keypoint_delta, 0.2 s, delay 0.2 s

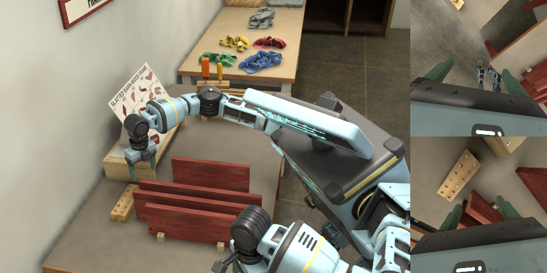R -267 950 1218, 0 100 1, 74 -1 67, 79. L 73 849 623, -1 100 1, -36 -1 93, 110. Base. Camera 1117, -2 55 84, 100 3 0

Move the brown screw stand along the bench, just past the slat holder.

R481525513481500526515501476 L500500500 B500500500
